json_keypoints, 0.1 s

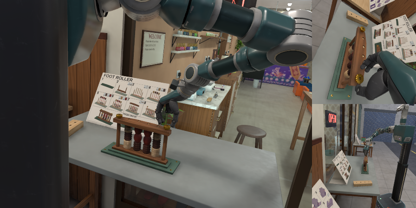R 385 -284 189, -2 -3 -100, 70 71 -3, 42, tips 15 19 124, 23 75 125, 6 75 125, -10 40 66, -21 39 60. Base. Camera -457 -191 504, 96 -5 -28, -3 -100 9
{"arm": {"points": [387.2, -281.0, 309.1, 363.0, -306.3, 190.2, 406.2, -262.2, 188.1], "thumb": [15.0, 18.5, 123.9], "index": [23.4, 75.3, 125.4], "middle": [5.8, 75.3, 124.9], "ring": [-9.8, 40.4, 65.7], "little": [-21.2, 39.1, 59.8]}, "base": [0.0, 0.0, 0.000]}

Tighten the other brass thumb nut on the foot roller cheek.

{"arm": {"points": [386.7, -280.6, 309.4, 371.9, -311.9, 190.4, 399.2, -256.6, 188.5], "thumb": [15.1, 18.5, 123.9], "index": [23.4, 75.5, 125.4], "middle": [5.8, 75.2, 125.0], "ring": [-9.9, 40.1, 65.5], "little": [-21.5, 39.6, 59.2]}, "base": [-0.1, -0.1, 0.000]}
